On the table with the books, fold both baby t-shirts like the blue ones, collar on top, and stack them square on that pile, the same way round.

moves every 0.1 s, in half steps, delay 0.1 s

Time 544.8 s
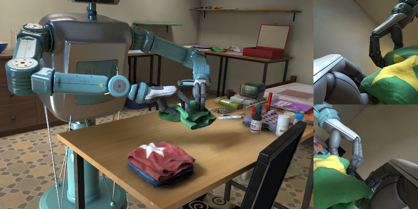C516 R522571477561579506579439507003t516541622i523558625m504559625e403540466 L540571495495579439506561579003t516457622i521439625m505440625e548544615

R475498452500502500500 L479496449500504500500
R477498453 L479498452
R475500452500504500500 L477502453498502499500
R474500449 L478502451498502499500
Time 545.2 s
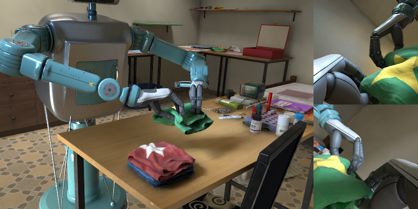C516 R517570467562578505578438506003t516541622i523558625m504559625e401524463 L535570485494579439508562578003t516457622i521439625m505440625e547546604

R471508450501504503500 L476504450500502500500i499520492
R472504448 L477502448500502500500
R471506450499502502500 L477504448500502500500
R474504449499502502500 L477504448500502500500m500510496
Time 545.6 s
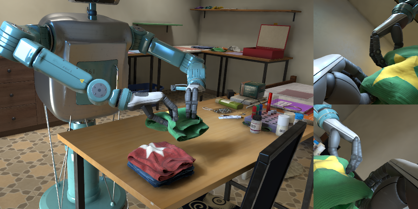C516 R511571456561579504579438504003t516541622i523558625m504559625e401516463 L530571474493579439510562578003t517458622i523440625m505440625e544547593

R474506449500504500500 L476506450500502500500
R476506454 L478504451500502500500
R475506456500502500500e488508496 L479504454500502500500
R479506458499502502500e488514496 L480504459498502499500
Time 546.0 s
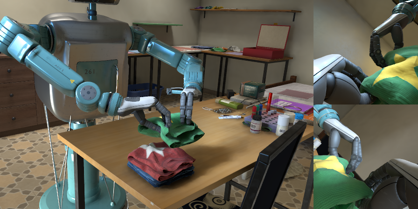C516 R507572447562579503579438503003t516541622i523558625m504559625e400515463 L525572464491579439511561578002t517458622i523440625m505440625e540547585

R479506461e490514497 L483506462498502499500
R482504469500502500500 L487504469
R486504475 L489502472500502500500
R491504482500502500500 L492504480e486500479
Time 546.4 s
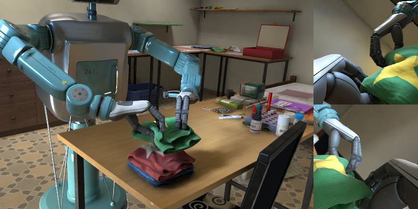C516 R502573439561579502579439502003t516541622i523558625m504559625e398517463 L521573456490579439512562578002t517458622i523440625m505440625e536544575

R496502487e494508499 L496502487e488510487
R496502494 Le494510495
hold
hold
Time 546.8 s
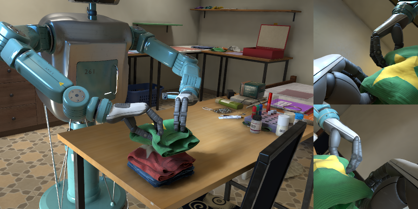C516 R501574437561579502579439501003t516541622i523558625m504559625e397518462 L521573454490579439512562578002t517458622i523440625m505440625e534545573

hold
hold
hold
hold
hold
L500500500
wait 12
R500502500 L500504500
R500508500 L500508500
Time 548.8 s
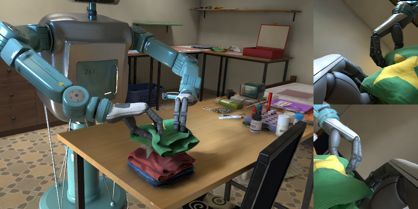C516 R501574437561579502579439501003t516541622i523558625m504559625e397518462 L521574454490579439512562578002t517458622i523440625m505440625e534545573

R500514500 L502514501
R500518500 L502518501
R501522498 L500522500
R501524498 L501524498
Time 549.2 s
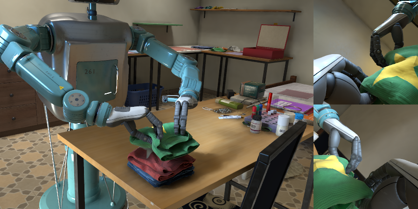C516 R502577437561579502579439501003t516541622i523558625m504559625e398521462 L521577454490579439512562578002t517458622i523440625m505440625e533547573

R500524500 L501524498
R500522500 L500520500
R500518500 L501520503
R498518499 L502518501
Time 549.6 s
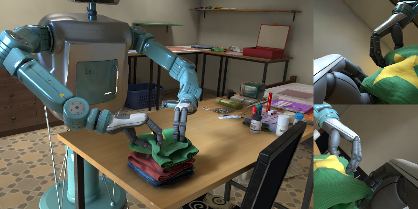C516 R502582437561579502579439501003t516541622i523558625m504559625e399524463 L521582454490579439512562578002t517458622i523440625m505440625e531550573

R498518499 L500518500
R497518501 L499518502
R499516502 L499518502
R499516502 L499516502
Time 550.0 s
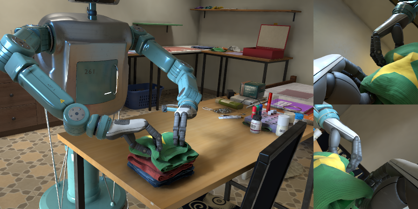C516 R501586437561579502579439501003t516541622i523558625m504559625e400527463 L521586455490579439512562578002t517458622i523440625m505440625e529554573

R499516502 L499514502
R497512501 L499512502
R497508501 L499510502
R499506502
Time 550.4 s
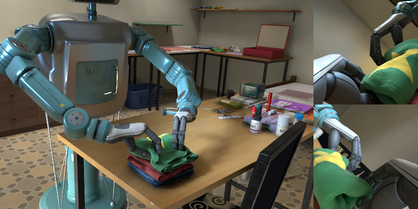C516 R501588438561579502579439501003t516541622i523558625m504559625e400529463 L521588455490579439512562578002t517458622i523440625m505440625e528556573

R500504500 L500502500
hold
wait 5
R500498500t502523490i497482493 Lt501478490i497518493m500509496
R502498501t501516494i497486495m501492497 L501500498t500484494i497514495m500507497
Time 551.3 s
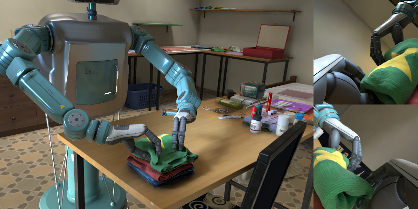C516 R501589438561579502579439501003t516541622i523558625m504559625e400529463 L521589455490579439512562578002t517458622i523440625m505440625e528556573

R504498500t501513495i498488495m501493497 L500500496t500486494i498513495m500506497
Rt501509497i499491497m500495498 L498500495t500491496i500511496m500504498
R504498500t500501500i500497499m500498499 L498498495t500500499i500505498m499501499
R504498500t500490501i500506500m500505500 L500496496t499511502i500497500m499496500
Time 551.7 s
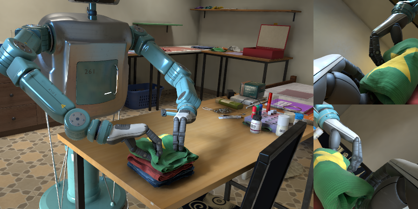C516 R502588438561579502579439501005t515539623i521558625m504559625e400529463 L520589454490579439512562578004t516459623i521440625m504440625e527556572

R506498501t500494501i500502500m500502500 L500496496t499509502i500498500m500498500
R504498500t500489501i500508500m500507500 L500498496t499514502i500492501m500492501
R504498500t500496501i500502500m500502500 L500498496t500506500i500497500m500498500
R503498499t500493500i500507500m500507500 L499498497t500507500i500494500m500494500
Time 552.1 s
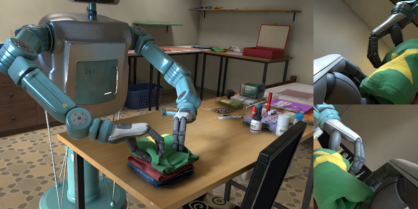C516 R503588438561579502579439501019t515530624i521564625m504564625e401529464 L521588453490579439512562578021t515471625i521435625m504435626e526556572

R503498499t500499500i500501500m500501500 L499498497t500501500i500499500m500499500
R500498500t500495500i500505500m500505500 L500498500t500504500i500496500m500496500
R496498498t500499500i500501500m500501500 L501498503t500501500i500499500m500498500
R490498497t500496500i500504500m500504500 L503498508t500503500i500497500m500497500
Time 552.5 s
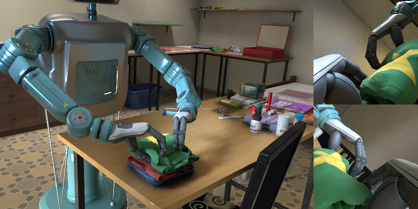C516 R503587438561579502579439501028t515526625i521568625m504569625e401529463 L521588453490579439512562578029t515475624i521431625m504431625e526556571

R487500496t500499500i500501500m500501500 L505500512
R485500495t500497500i500503500m500503500 L508500515i500498500m500498500
R483498494i500501500m500501500 L509500518t500502500
R480498495t500498500i500502500m500502500 L510498521i500499500
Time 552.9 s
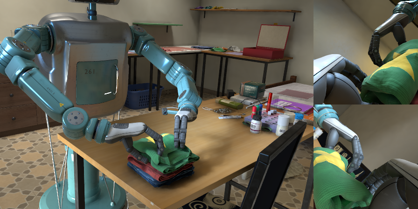C516 R500587437561579501579439501033t515523624i521571625m504571625e399528463 L522587456490579439512562578033t515477624i521429625m504429625e529556574

R479498494t500498500 L510498521t500502500i500499500m500499500
R479500494 L510498521e520490519
R478498491 L510498521
R479498494 L510498521
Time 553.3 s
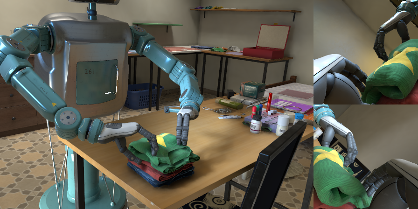C516 R495587435561579501579439501036t515522624i521572625m504572625e395527462 L524587460491579439512562578035t515479624i521428625m504428625e533554579

R480498495 L508498520
R481492493 L509492518503500499500
R481484493500500504500 L509484518505500498500e520480514
R479474494500500509500 L509472518509500500500e520480514
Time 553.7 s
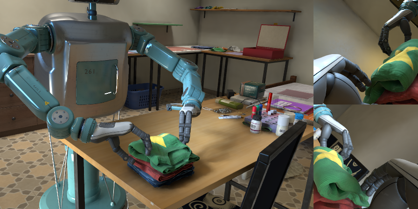C516 R491585434560580502580440501036t515522624i521572625m504572625e392525462 L526585464491580440513560579035t515479624i521428625m504428625e537551582

R479466492500500513500e481460497 L511466519512500499500e520476514
R481462493500500513500e482460500 L509462518513500497500e520470510
R483464494500500513500e488458501 L507464517513500497500
R487472496499500511500e493466501 L505470512510500498500
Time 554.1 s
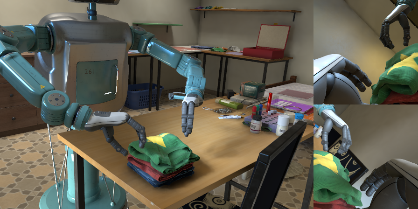C516 R487578432553585501585447501036t515522624i521572625m504572625e388517462 L528578468492585447513553584036t515479624i521428625m504428625e541546585

R493480496501500507500e495478502 L505478507507500499500
R495488497 L503490504
R498494499 L500496500502500501500
L500500500
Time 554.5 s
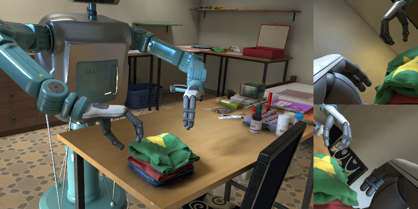C516 R485575432550586502586450501036t515522624i521572625m504572625e387513462 L529575469492586450513550585036t515479624i521428625m504428625e542544585

L500500500
hold
R502500501499500502500 L498500499
R505500503500502504500 L496500496502498501500
R510498507502506505500 L492498489506494501500
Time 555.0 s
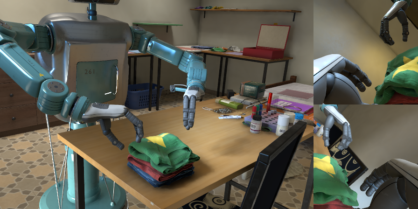C516 R486575432549587501587451501036t515522624i521572625m504572625e388513462 L528575469492587451513550586036t515479624i521428625m504428625e541544585

R515498510503510508500 L487496485510492503500
R520494510504512511500t500501500i500499500m500499500 L485496481513488502500t500499500i500501500m500501500
R525494513506516514500 L482496478514484503500
R527494513508518515500t500503500 L480492472515482505500t500497500
